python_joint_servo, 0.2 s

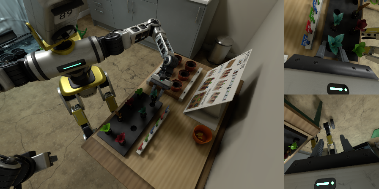R joints 119 42 -123 95 -55 90 46, 403 -220 174, -34 2 -94, -6 -100 0, 54. L joints 103 111 -113 126 -66 59 -60, 303 326 106, 28 -58 -76, -90 -44 -1, 35. Torso joints 334. Base. Camera 669 50 748, -52 28 -81, 48 88 0
right.servo_j([2.074, 0.731, -2.144, 1.654, -0.955, 1.571, 0.806])
right.gripper.move(0.054)
left.servo_j([1.801, 1.943, -1.977, 2.193, -1.159, 1.036, -1.040])
left.gripper.move(0.035)
torso.move(0.334)
base.move(0.000, 0.000, 0.000)

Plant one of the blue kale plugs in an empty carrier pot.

right.servo_j([2.076, 0.731, -2.144, 1.654, -0.955, 1.572, 0.807])
left.servo_j([1.838, 1.999, -1.890, 2.109, -1.086, 1.201, -1.115])
left.gripper.move(0.032)
